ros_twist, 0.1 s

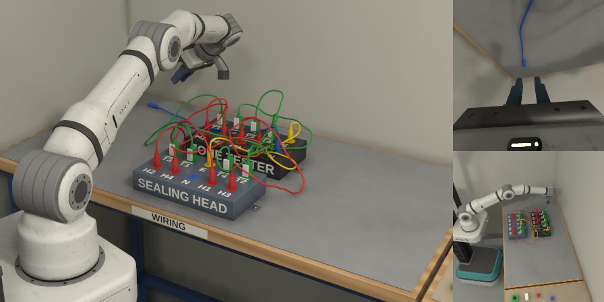R 726 404 122, -12 67 -73, -99 -10 7, 22. Base. Camera -534 -1001 805, 65 63 -43, 70 -71 2

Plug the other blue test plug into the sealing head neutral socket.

twist: {linear: {x: -0.004, y: 0.033, z: 0.022}, angular: {x: 0.13, y: 0.20, z: -0.21}}
gripper: {position: 0.022}
cmd_vel: {linear: {x: 0.000, y: 0.000}, angular: {z: 0.00}}
